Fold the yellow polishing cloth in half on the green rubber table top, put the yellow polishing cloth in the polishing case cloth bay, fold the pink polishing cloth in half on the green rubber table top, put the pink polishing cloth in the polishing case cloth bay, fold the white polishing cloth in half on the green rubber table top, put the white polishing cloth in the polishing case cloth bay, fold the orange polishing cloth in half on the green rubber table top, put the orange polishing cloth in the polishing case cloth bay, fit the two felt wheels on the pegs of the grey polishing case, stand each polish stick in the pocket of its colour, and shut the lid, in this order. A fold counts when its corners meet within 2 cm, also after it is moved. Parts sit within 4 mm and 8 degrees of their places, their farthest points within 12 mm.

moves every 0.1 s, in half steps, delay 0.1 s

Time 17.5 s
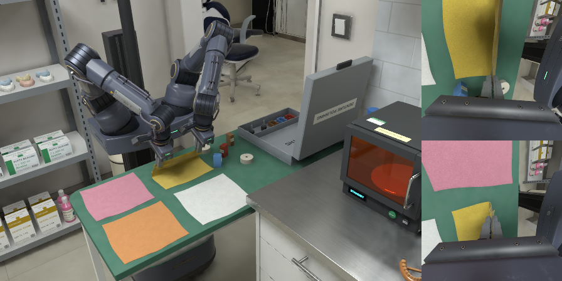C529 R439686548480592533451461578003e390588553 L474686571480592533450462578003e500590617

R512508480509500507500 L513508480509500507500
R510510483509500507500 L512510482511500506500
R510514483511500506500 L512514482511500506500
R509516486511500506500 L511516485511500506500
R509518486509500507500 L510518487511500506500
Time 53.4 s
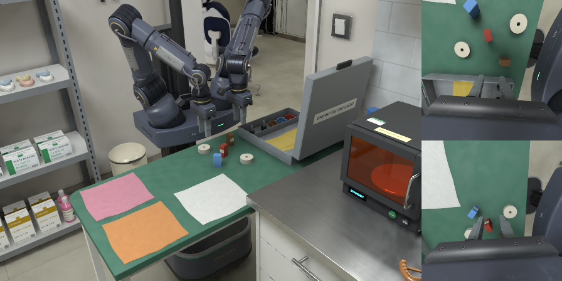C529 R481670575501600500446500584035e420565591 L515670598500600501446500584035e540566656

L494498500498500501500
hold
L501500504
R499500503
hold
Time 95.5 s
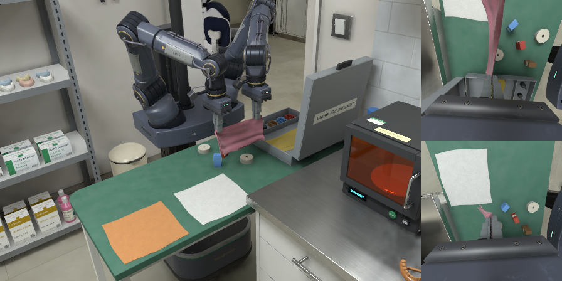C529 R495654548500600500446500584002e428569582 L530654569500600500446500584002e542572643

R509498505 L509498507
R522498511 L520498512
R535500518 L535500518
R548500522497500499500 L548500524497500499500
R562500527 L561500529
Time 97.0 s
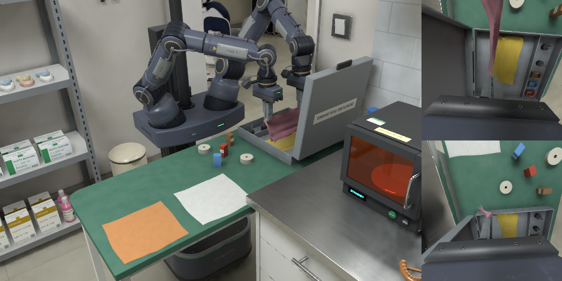C529 R542655567503600495445506583002e462579582 L576655590503600496445505583002e553570663

R575504531 L574504533
R564522526 L563522529
R551542520499498498500 L550542523499500498500
R529552512497498497500 L527552513499500496500
R506550504 L506550504497498497500
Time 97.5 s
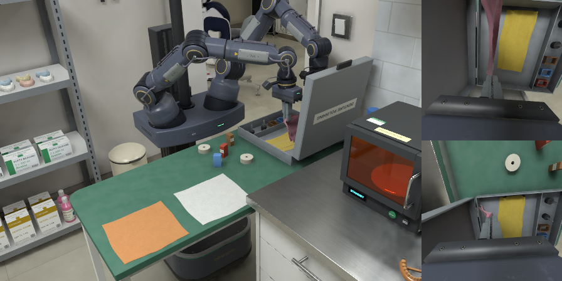C529 R560663574504600493444508582002e480590587 L594663597504600494444507583002e559573666

R496540501 L496540501
R496528500 L496526501
R498514501 L498512501
hold
hold
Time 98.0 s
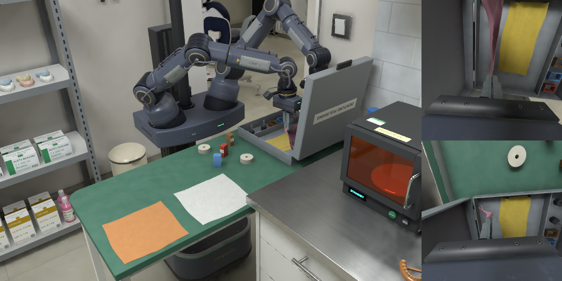C529 R560669574505600493444508582002e481592587 L594669597505600493444509582002e560575664

hold
hold
hold
R494498500 L496498500
hold
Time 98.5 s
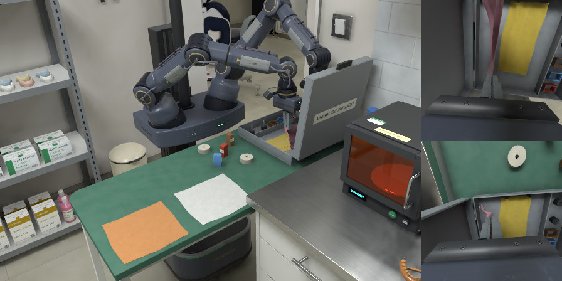C529 R560669574505600493444508582002e481592587 L593669597505600493444509582002e560575664

R496498500 L496498500
hold
hold
R496502501 L496500501
R494508502 L495506504
R495514504 L493512505
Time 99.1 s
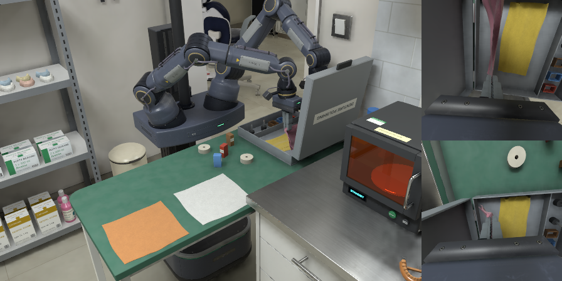C529 R559670574505600493444508582002e481592586 L593670597505600493444509582002e560575664

R494518507 L494518507
R491522510 L491522510
R488526513 L489526515
R485526517 L488526518
R484524519 L486524519
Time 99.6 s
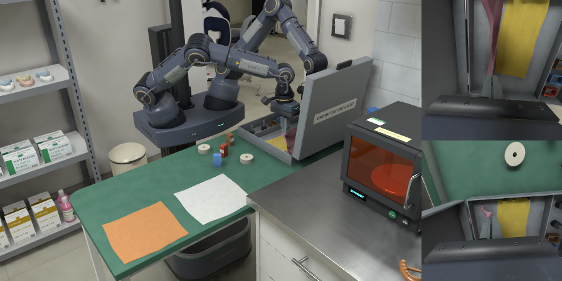C529 R557677577505600493444509582002e481592586 L591677600505600493444509582002e561575664

R484524519 L484522519
R484522519 L484522519
R484522519 L484524519
R485524521 L485524521
R485524521 L485522521
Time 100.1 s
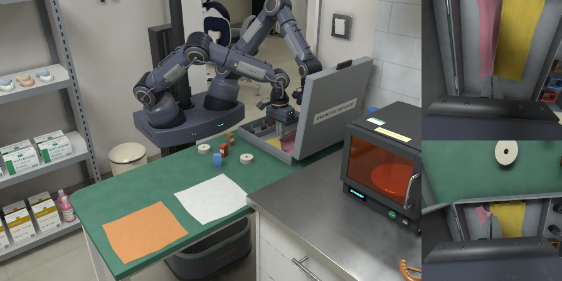C529 R554684582505600493444508582002e480591587 L587684605505600493444509582002e561575665

R484522519 L486522519500502500500
R484522519 L484524519
R484524519 L485524521
R484524519 L483522522
R483522522 L483520522
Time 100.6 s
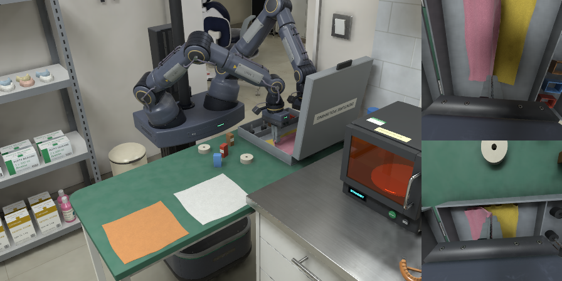C529 R551690587505600493444509582002e481590588 L584690610505600493444508583002e561575666

R484516519499500498500 L486516519
R487512516 L487512516
R490508513 L490508513
R493504509 L493504509
hold
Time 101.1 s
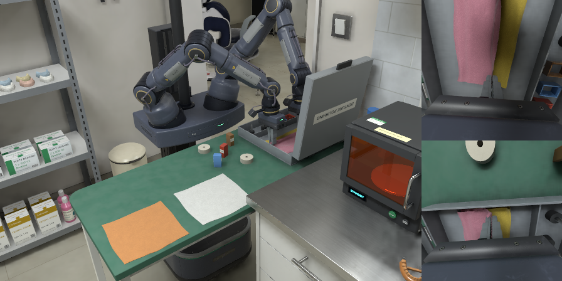C529 R548694592505600493444509582002e481589590 L581694614505600493444508583002e561575666

hold
hold
R494500502500500500510 L494498502499500498510
R491500506501500502518 L494498507499498498518
R491498510 L493498509
R492498512 L491500510
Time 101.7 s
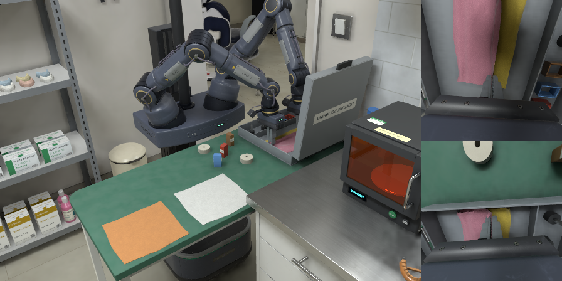C529 R547694592504600493444508582002e481589590 L581694615505600493444509582016e560574666

R490498513 L490500513
R488500513 L488498513
R488500513 L488498513
R490498513 L488498513
R490492513 L490492513
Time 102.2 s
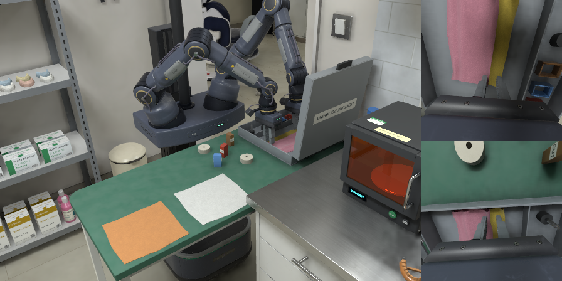C529 R545694595504600493444508582020e481588591 L579694618505600493444509582020e560573668

R491484510 L491484510
R493472505 L493472505
R496466501 L496466501
R498474501 L498474501
hold
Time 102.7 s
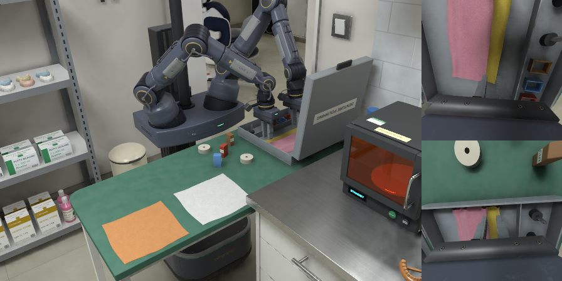C529 R544688597504600493444508582020e478584592 L577688620505600493444509582020e556570673

hold
hold
R496484501500500500515 L498484501500500500515
R496466501 L498466501
R496446501502500499500 L496444500501502502500
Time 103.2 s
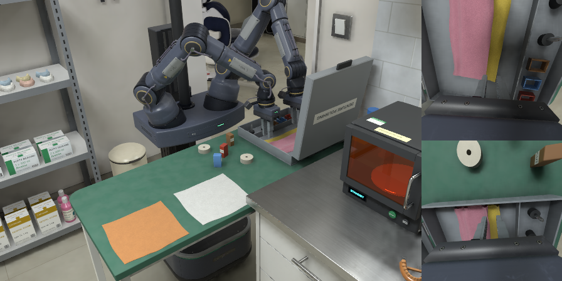C529 R544686597504600493444508582020e476583592 L578686620505600493444509582020e555569675

R494430496502502499500 L492430497503502501500
R478426483503502501500 L481426484503500501500
R461434468 L463432467503500501500
R443456449503502501500e441478470 L445454449503502501500
R433482441503502503500 L432482439503502503500
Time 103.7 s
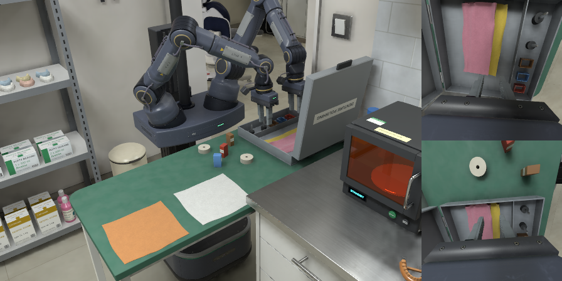C529 R538669592504600495445507583035e464576589 L572669615504600494444507583035e549565678

R427496435 L428496434
R427498436503500501500 L431498435503500501500
R425498435503502501500 L428498434503502501500
R427500435503502503500 L428500432
R427500436 L429500436501500504500
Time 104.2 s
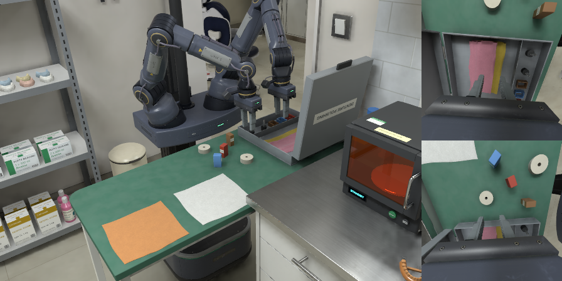C529 R519668575502600498446503584035e448572582 L554668597502600498446503584035e549568664

R427498436503500501500 L429498436501500504500
R433498441503502501500 L435498440503502501500
R443498449 L442498448503502501500
R455500462501500502500 L456498459
R468498474501500502500 L471498475
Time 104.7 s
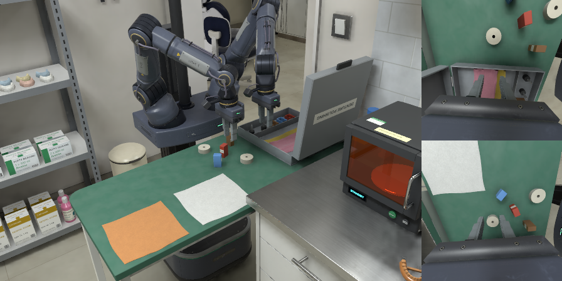C529 R502668559501600500446501584035e435571579 L537668581500600500446500584035e547571649

R484498487 L485498489
L495500498
hold
hold
hold
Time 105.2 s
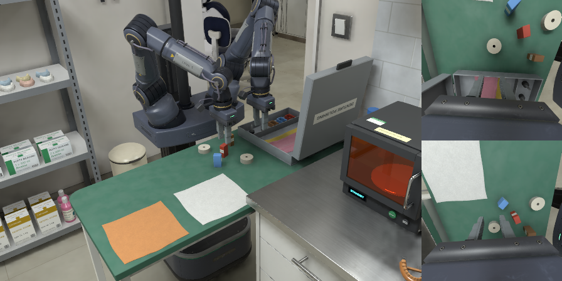C529 R499668556500600500446500584035e434571579 L535668579500600500446500584035e546572647

hold
R501500504
L501498504
hold
hold
L498500501
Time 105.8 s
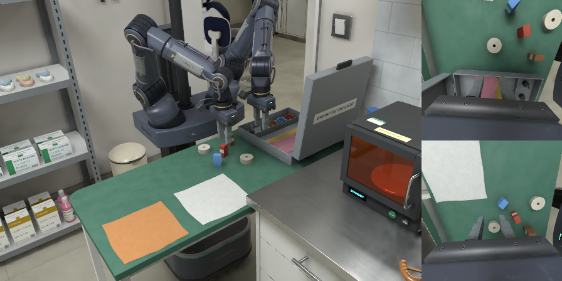C529 R500668556500600500446500584035e434571579 L535668579500600500446500584035e546572647

hold
B500497500
B501487500
B501473500
B502460500
B502450500
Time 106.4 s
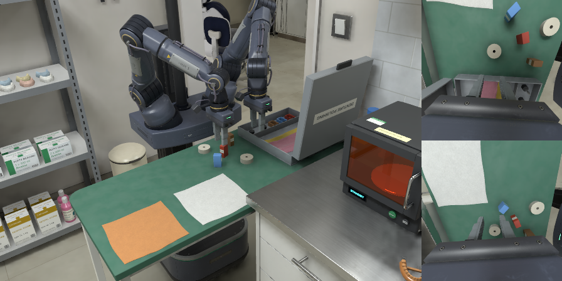C529 R492668551500600500446500584035e426571573 L527668573500600500446500584035e538572641

B502442500
B502438500
B503439500
B503443500
B502449500
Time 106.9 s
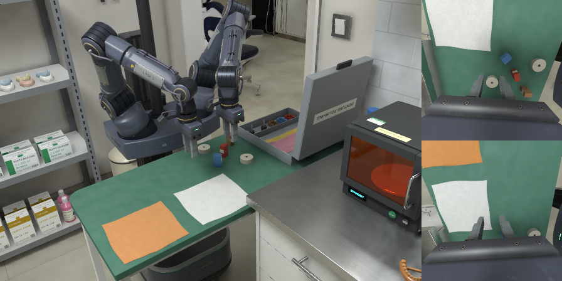C529 R465668532500600500446500584035e400571555 L500668555500600500446500584035e512572623

B502459500
B501472500
B501485500
hold
hold
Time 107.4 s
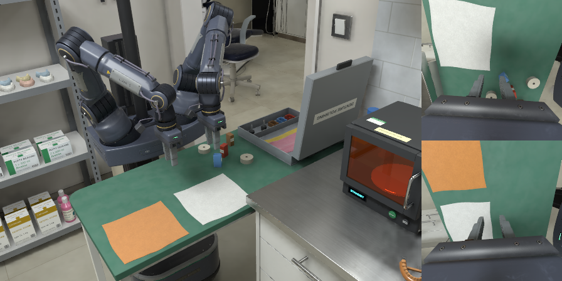C529 R455668525501600500446500584035e390571547 L490668547500600500446500584035e501572616

hold
hold
hold
hold
hold
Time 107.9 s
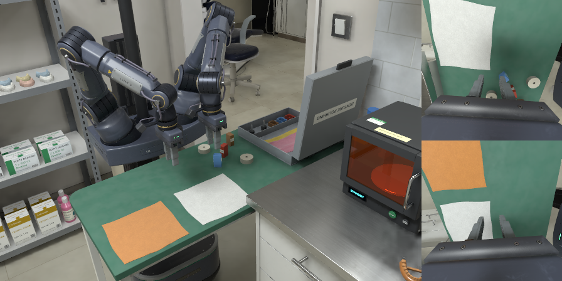C529 R455668525500600500446500584035e390571548 L490668547500600500446500584035e501572616

R504500494 L504500494
R511502485 L511502485
R519506471 L519504473
R528506461 L526508462
R533508452 L533508452
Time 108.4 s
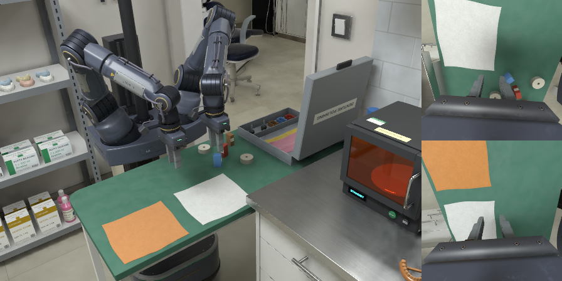C529 R459669519500600500446500584035e394575544 L494669541500600500446500584035e502575611

R536508445 L539510446
R539510441 L540510443
R539510441 L539510441
R540510443 L539510441
R540510443 L539512441
